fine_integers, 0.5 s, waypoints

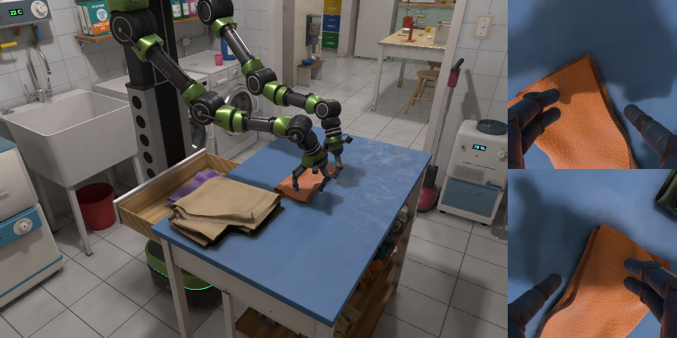R 714 -74 902, -11 -6 -99, -82 -56 13, 70, tips 0 -44 145, 12 43 147, -12 43 146. L 719 84 902, -12 8 -99, 83 -54 -14, 71, tips 0 45 145, 12 -44 147, -12 -43 147. Base. Camera 1207 -1088 1638, -51 70 -51, 82 57 -3
71383,-7404,90230,26776,-14238,-1051,6956,0,-4361,14547,1151,4317,14673,-1151,4293,14650,71925,8421,90176,-26473,-14427,1058,7120,0,4470,14532,1152,-4393,14695,-1152,-4328,14662,0,0,0

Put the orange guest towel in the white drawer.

71364,-7385,87898,26766,-14235,-1064,7124,0,-4498,14546,1152,4501,14681,-1151,4333,14691,71907,8343,87725,-26483,-14449,1023,7058,0,4595,14586,1152,-4399,14695,-1152,-4352,14661,62,38,0
